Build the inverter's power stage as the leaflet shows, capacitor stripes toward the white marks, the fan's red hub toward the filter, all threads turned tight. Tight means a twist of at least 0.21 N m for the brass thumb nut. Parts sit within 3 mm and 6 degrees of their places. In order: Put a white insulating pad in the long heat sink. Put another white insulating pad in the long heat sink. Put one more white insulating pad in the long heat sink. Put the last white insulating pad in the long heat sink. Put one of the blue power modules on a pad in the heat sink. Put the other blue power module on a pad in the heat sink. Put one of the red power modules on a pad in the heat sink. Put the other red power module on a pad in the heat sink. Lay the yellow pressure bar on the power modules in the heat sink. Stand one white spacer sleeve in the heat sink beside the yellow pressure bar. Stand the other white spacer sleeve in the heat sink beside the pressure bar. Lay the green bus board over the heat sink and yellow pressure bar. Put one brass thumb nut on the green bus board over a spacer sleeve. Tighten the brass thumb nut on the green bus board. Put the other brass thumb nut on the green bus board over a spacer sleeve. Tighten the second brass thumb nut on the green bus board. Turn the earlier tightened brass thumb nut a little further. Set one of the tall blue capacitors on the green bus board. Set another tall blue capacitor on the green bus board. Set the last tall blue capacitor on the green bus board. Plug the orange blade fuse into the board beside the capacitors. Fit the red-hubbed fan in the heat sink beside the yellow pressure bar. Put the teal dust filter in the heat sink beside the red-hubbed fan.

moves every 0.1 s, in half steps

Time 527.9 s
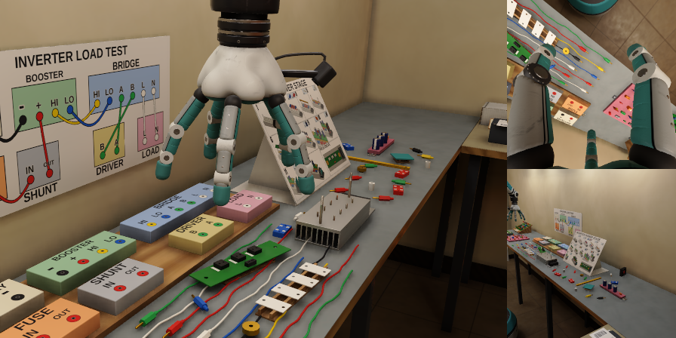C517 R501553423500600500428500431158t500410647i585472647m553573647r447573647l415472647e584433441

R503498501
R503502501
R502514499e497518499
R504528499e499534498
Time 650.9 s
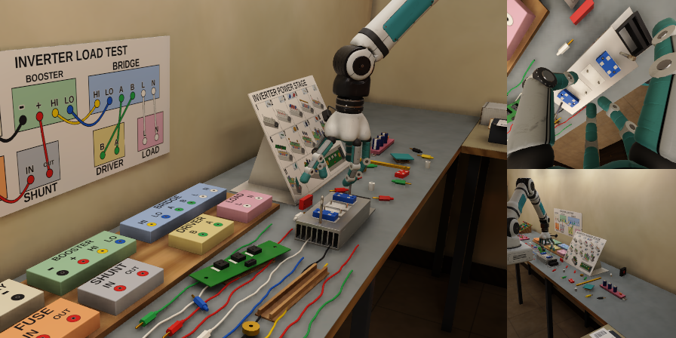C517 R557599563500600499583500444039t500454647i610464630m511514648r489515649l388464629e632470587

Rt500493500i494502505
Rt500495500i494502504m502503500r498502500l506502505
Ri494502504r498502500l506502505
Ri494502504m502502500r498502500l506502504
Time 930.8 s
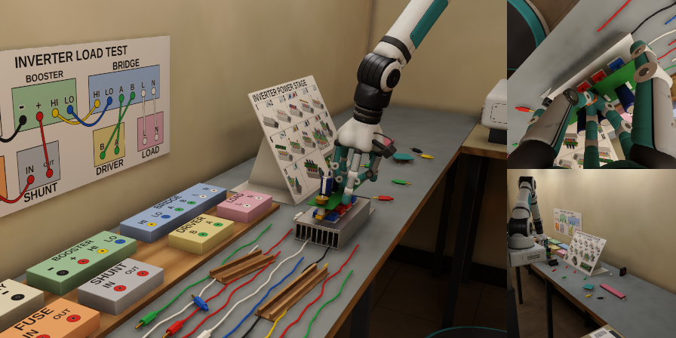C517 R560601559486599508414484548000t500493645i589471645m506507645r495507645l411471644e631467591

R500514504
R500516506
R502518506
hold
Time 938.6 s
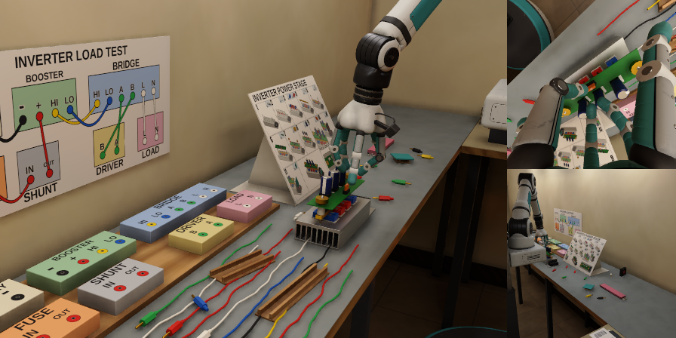C517 R561592558489599505412488546028t500475646i605466636m512516647r488516647l393465634e635463594

Rt500460505i482506513m514521507r485520507l522507515
Rt500459502i482506510m515521505r485521505l523508513
Rt500459495m516521502r485522502l524508511
Rt500460489m516521500r485522500l519506507
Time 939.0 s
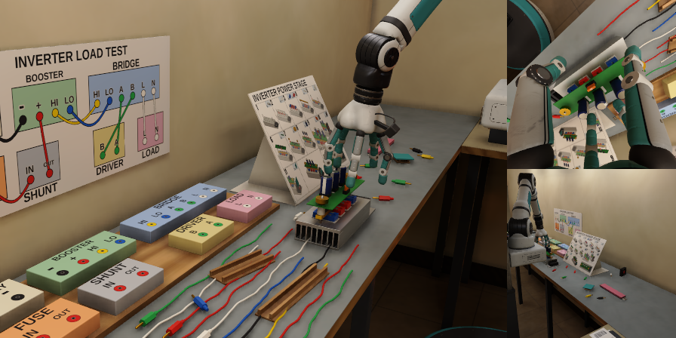C517 R561592558489599505412488546108t500421649i581474650m531543655r468544655l420474650e635463594

Rt500469489m516522498r484522498l514505504
Rt500478490m515521495r486518495l511503502
Rt500486493m514519494r489515495l509503501
Rt500491495m512517493r490513494l507502500
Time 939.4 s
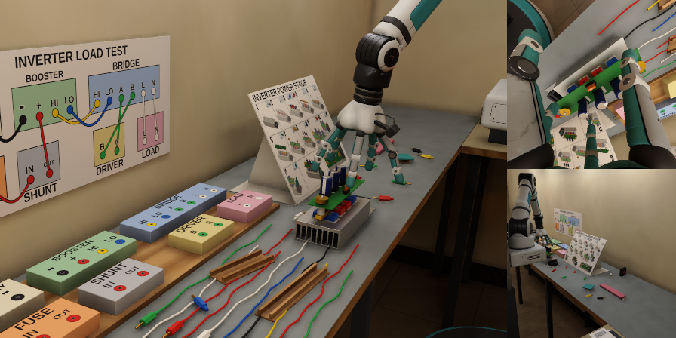C517 R561592558489599505412488546158t500392636i579474651m550568650r452566651l434478653e635463594

Rm511515492r490514493l507502499
R504498505t500500499m509512492r491513492l507502499
R511496522m508511491r492512491l507502499
R517492543501498502500m507510491r492511491l507503498
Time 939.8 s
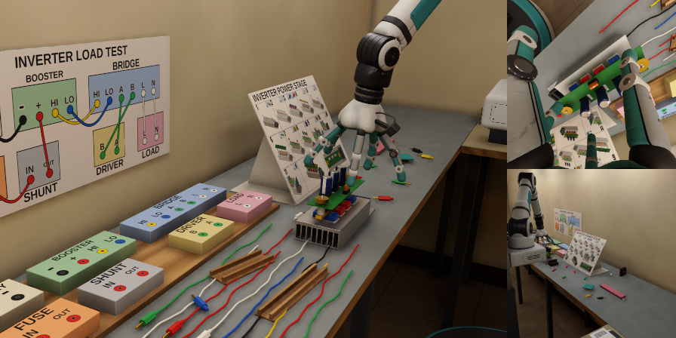C517 R562591561489599505412488545158t500390635i579474651m561583640r441581642l443481651e635462595

R525488570501492502500r493509492l507503498
R532484586500488500500l507502498
R538484597502484499500m501502499l507502497
R539486599504480499500l507502497
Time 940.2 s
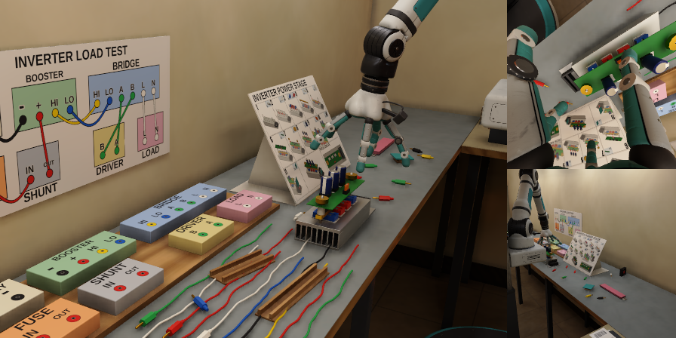C517 R568589580488599504408487536158t500390634i579474651m564589635r436588635l453484648e641454604

R539486601504478499500
R539486601504478500500
R538484601504478500500
R538484601504476500500
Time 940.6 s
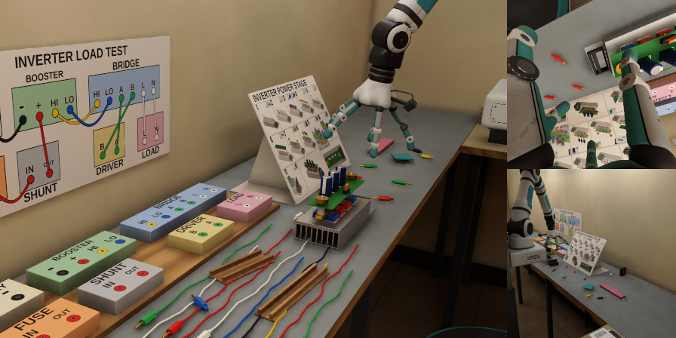C517 R576586602487599505403486519158t500390635i579474651m564589635r436588635l455485647e649448614

R538486601504476499500
R536486602504474500500
R534486603504472500500
R534486603504472500500
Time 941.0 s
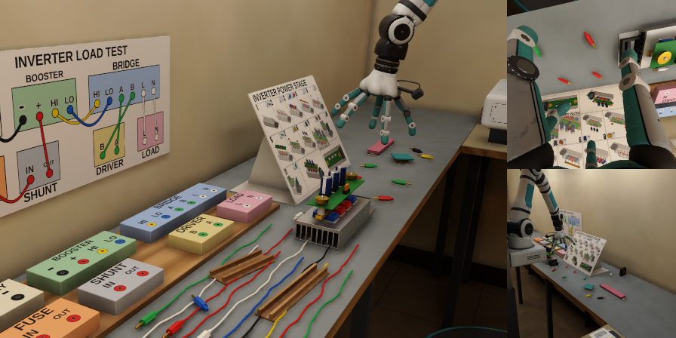C517 R583583624486599504401486499158t500390635i579474651m564589635r436588635l455485647e657443623

R532486603506472500500
R532486603506472500500
R528486605505470502500
R526486606505470502500
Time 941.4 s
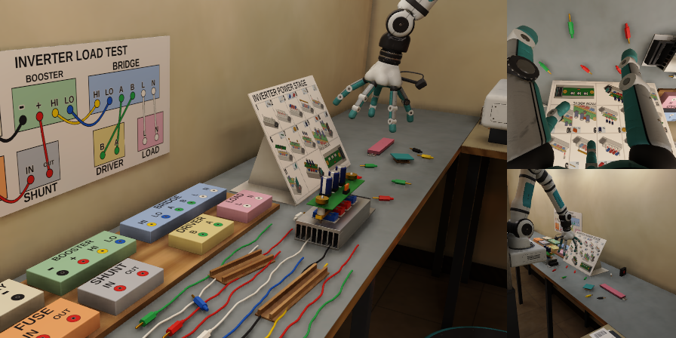C517 R589580647484599504404485477158t500390635i579474651m564589635r436588635l455485647e664441630

R524486605505470502500
R523486603505470502500
R519486604505470502500
R515486608505470502500
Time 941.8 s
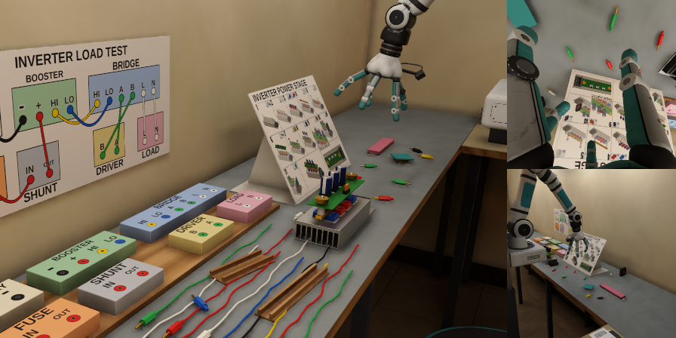C517 R593577669481598502412484456158t500390635i579474651m564589635r436588635l455485647e667441635

R510488608505470502500
R506490607505470502500
R499494608505470502500
R490496607503470503500
